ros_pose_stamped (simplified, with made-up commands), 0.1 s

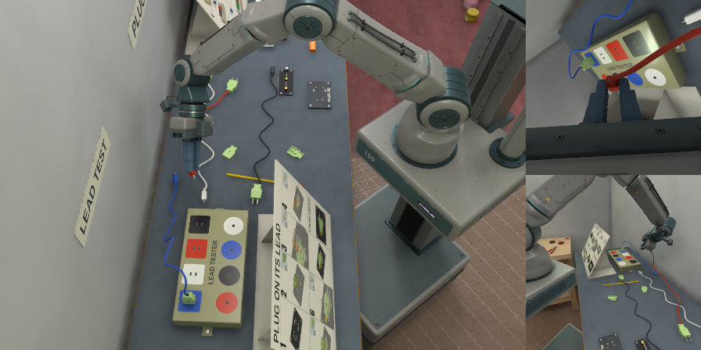R 564 -289 184, 46 56 -68, -75 -16 -64, 13. Base. Camera 844 381 1238, -32 -44 -84, -80 60 -1
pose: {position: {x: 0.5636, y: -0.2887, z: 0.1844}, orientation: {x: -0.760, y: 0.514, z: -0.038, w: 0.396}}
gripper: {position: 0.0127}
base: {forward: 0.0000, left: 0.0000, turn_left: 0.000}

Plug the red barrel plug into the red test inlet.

pose: {position: {x: 0.5818, y: -0.2747, z: 0.1954}, orientation: {x: -0.802, y: 0.450, z: -0.071, w: 0.386}}
gripper: {position: 0.0000}
